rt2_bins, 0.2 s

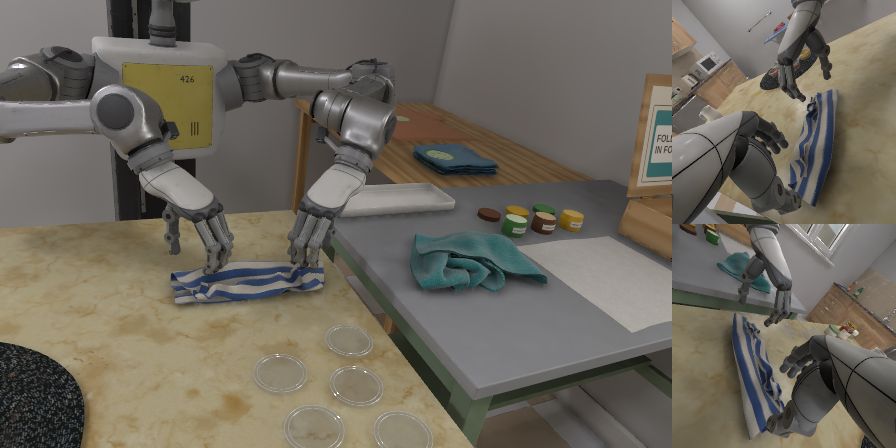R 731 -97 833, -1 3 -100, 81 59 1, 64, tips 12 11 134, 25 91 136, 7 91 135, -11 92 131. L 769 89 833, -2 -2 -100, -53 85 -1, 66, tips 12 -10 134, 25 -92 136, 7 -92 135, -11 -92 131. Base. Camera 1417 -285 1245, -76 48 -44, 48 87 13

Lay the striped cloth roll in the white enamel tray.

0 125 126 128 130 129 97 67 128 126 128 128 130 128 128 130 128 128 130 128 126 131 129 127 129 158 65 128 129 128 128 127 128 128 127 128 128 127 128 128 128 128
